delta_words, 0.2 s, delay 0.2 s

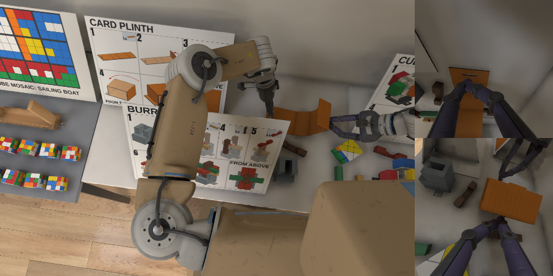R 394 814 282, -64 75 16, 4 -18 98, 0, tips 0 21 140, 0 34 158. L 227 851 387, 34 94 -8, 10 5 99, 0, tips 0 -26 137, 0 -32 156. Base. Camera 1691, 1 95 30, 100 -1 0

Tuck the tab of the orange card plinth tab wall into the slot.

R right 0 tipaway 0t500512490i500494499 L left 2 down 3 away 1 tipaway 1 cw 4t500493494i500513500 B500500500
